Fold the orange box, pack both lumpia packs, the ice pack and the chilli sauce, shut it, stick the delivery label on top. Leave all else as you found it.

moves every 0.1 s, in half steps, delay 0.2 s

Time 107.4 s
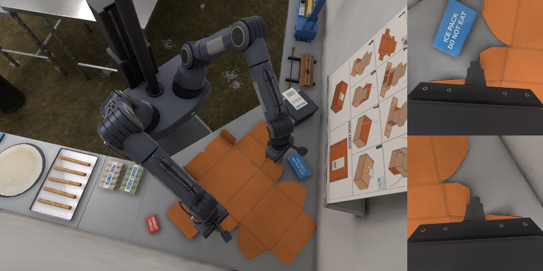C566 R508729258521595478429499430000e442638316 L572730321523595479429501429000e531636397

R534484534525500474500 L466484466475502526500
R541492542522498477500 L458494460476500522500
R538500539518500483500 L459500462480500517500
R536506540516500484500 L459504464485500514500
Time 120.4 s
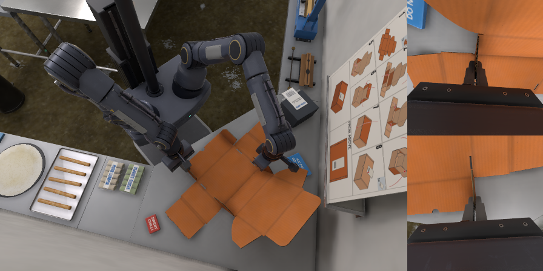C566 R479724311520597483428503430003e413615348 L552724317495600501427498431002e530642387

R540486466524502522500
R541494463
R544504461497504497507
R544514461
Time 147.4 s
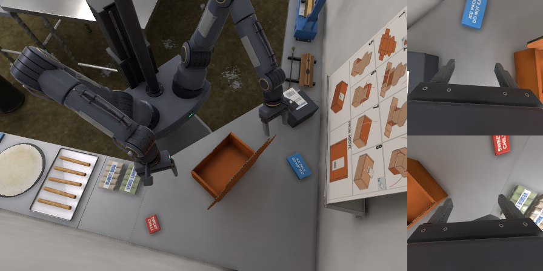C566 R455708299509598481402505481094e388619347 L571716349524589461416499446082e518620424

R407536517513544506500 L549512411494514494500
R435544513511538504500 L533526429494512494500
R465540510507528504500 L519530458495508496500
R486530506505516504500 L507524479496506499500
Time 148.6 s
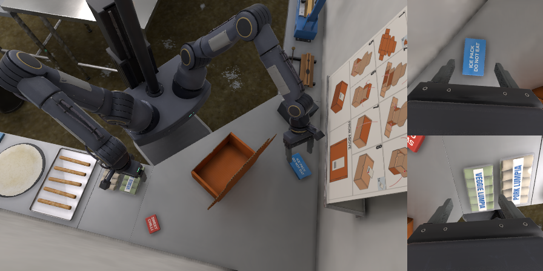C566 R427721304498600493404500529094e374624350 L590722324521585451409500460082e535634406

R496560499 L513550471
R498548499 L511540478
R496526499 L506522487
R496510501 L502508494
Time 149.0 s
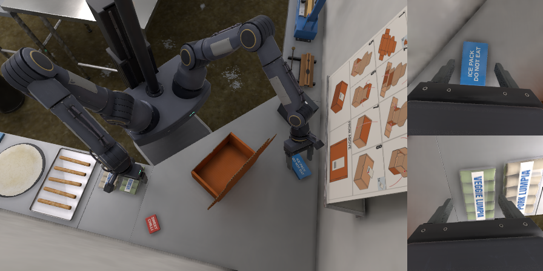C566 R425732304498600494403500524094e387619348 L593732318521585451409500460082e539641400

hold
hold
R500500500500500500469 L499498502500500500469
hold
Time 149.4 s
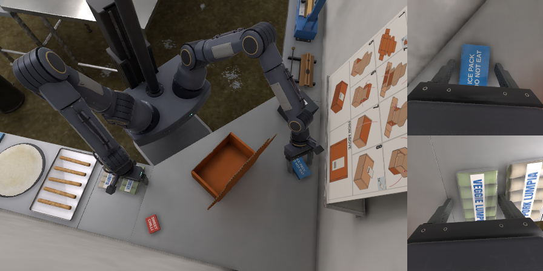C566 R425736304498600493403500524094e393618347 L594735316521585451409500459082e541643397

R499498502
hold
hold
hold
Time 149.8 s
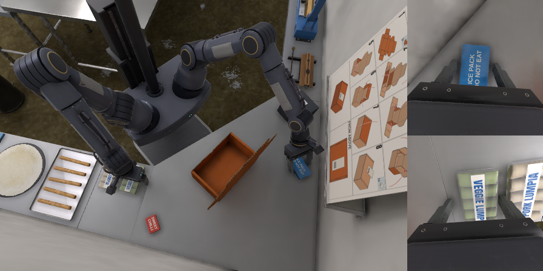C566 R425736303498600493403500524093e394618347 L594735316521585451409500459067e541643397

hold
L499498502500500500493
R499500502500500500493 L499498502500500500504
R499500502500500500504
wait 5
R501480503 L497476501
R506456502 L494450506
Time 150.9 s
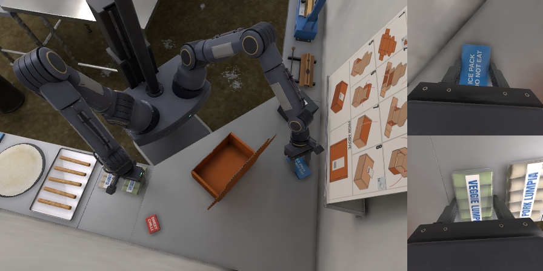C566 R425736303498600494403500524069e394618347 L594735316521585451409500459057e541643397

R526434498500492500500 L473428531501494498500
R553420491500484500500 L452422560500486500500
R582432486500474500500 L434434584500482500500
R603450484500468500500 L423454599500478500500e415424565
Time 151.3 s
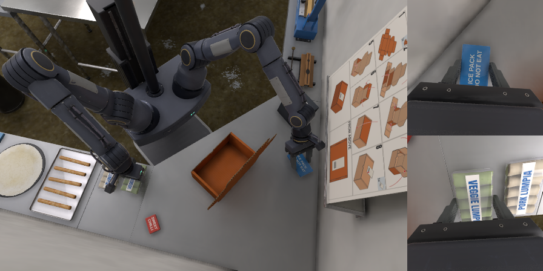C566 R428728303498600493402500522069e383620348 L591726319523585452409500458057e536637401

R610462482500468500500 L420468603500476500500e410436566
R613462481499468497500e614482504 L417468604501476503500
R613462481499466497500e608490504 L415466605501478503500
R612464485499466497500 L418468602502478501500e443474614
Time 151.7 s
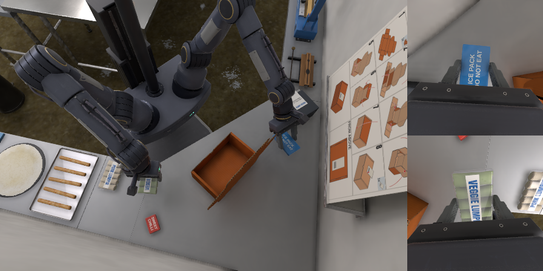C566 R448716300499600493400499501069e398616347 L576715338530584455417500445057e519621416

R614470496501466498500 L426474590500480500500e474492624
R615478513500466500500 L441478576500482500500e497510616
R606490535498466499500 L461484551502488501500
R601500553499466497500 L475490532502492501500
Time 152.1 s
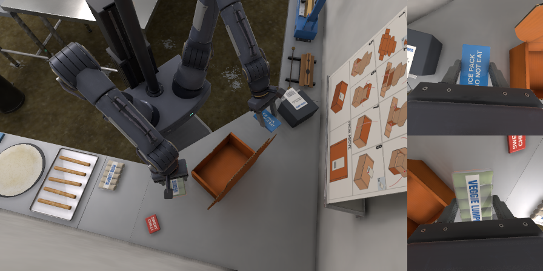C566 R473708297501600494403500476069e419616347 L559708359536584460426500432057e506616440

R599502560501468498500
R597504564501468498500 L494498505
R599504565501468498500
R595504563501468498500
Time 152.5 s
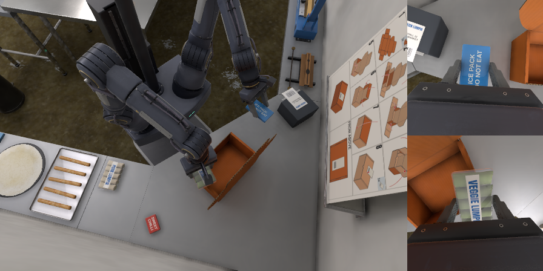C566 R496708307503600494412500453069e433618349 L553706366538585463431500428057e508618453

R583504555500472500500
R566502544500478500500
R547500531501484498500
R527500521501490498500
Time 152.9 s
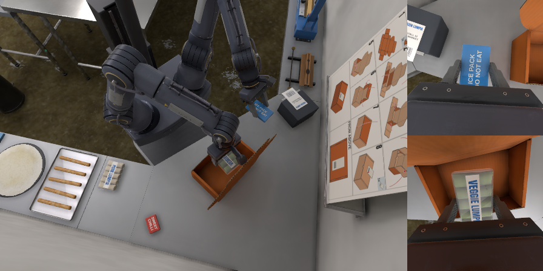C566 R516709320504600495425499434069e446622352 L553706367538585463431500428057e508618453

R510498509
R501498503
hold
hold
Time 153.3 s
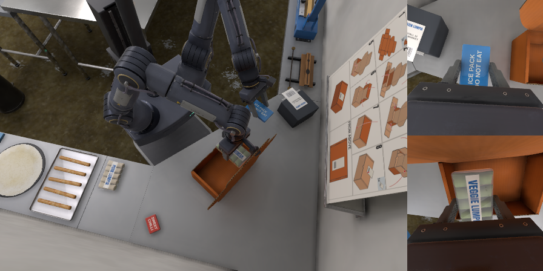C566 R523709325505600496431500428069e451624353 L553706366538585463431500428057e508618453

hold
hold
R494498498
hold
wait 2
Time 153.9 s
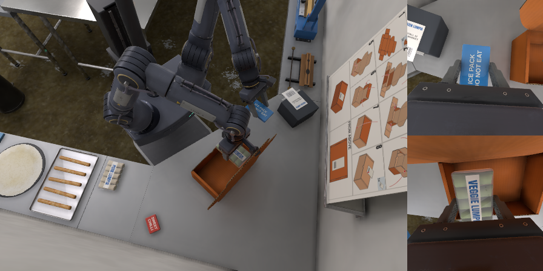C566 R523709325505600496431500428069e451624352 L553706366538585463431500428057e508618453

R501518496
R504542493
R507568492
R504584493
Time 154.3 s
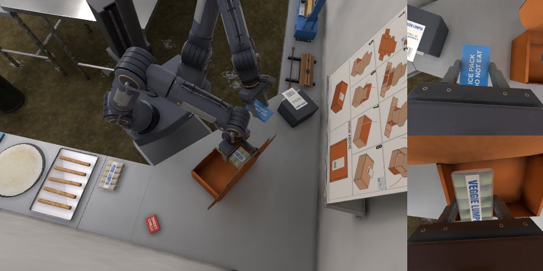C566 R523712324505600496431500428069e452625352 L553706367538585463431500428057e508618453

R504580495e539526497
R502568494
R501544496
R501526496498500499511
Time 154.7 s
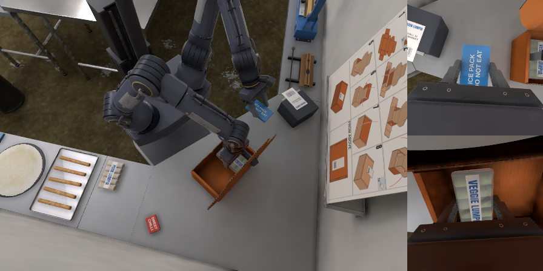C566 R525729322504600496431500428069e459630350 L553706366538585463431500428057e508618453

R501510498
hold
hold
hold
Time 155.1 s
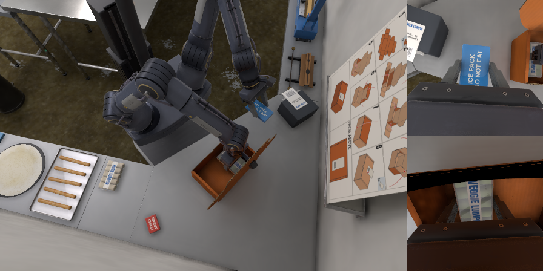C566 R526735322505600495431499428069e463633350 L553706366538585463431500428057e508618453

hold
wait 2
R497478501
R495450503
R494414505
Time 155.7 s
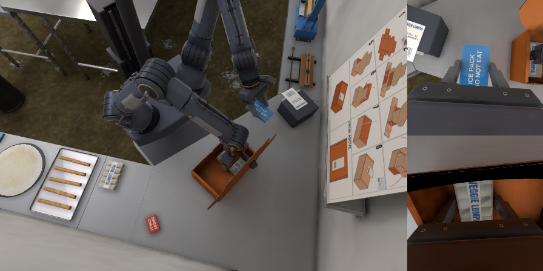C566 R526734322505600495431499428080e463632350 L553706366538585463431500428057e508618453

R489388507
R477378505502502501500
R460388502502506501500
R423432493502516501500
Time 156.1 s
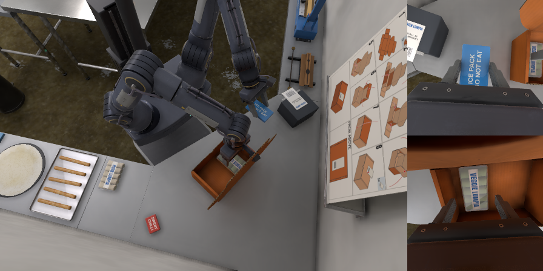C566 R524714323505600495431500428080e455627352 L553706367538585463431500428057e508618453

R387476488502526501514
R367502482502530501500
R367510483501530503500
R371514483503530503500
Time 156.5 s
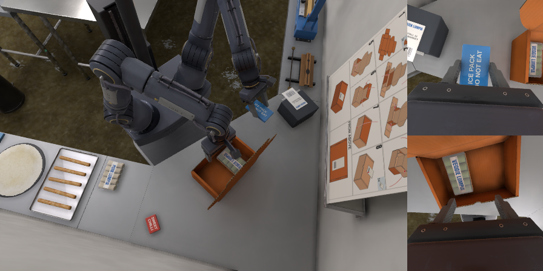C566 R506703321505600495421501438080e438619353 L553706366538585463431500428057e508618453

R369514484504530501500
R367514483502530501500
R371514483501528503500
R369514482501530503500
